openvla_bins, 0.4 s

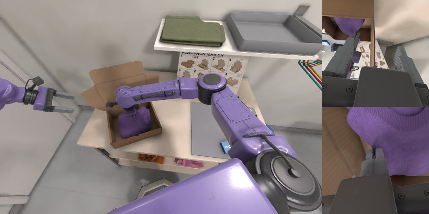R -165 34 720, -9 37 93, 26 91 -34, 3. L -434 -16 606, 65 19 73, -30 -83 47, 70. Base. Head -20 54. Camera 1471, 0 -59 -81

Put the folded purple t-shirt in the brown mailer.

126 144 160 140 124 130 4 128 128 128 128 128 128 190 128 128 128 128 128
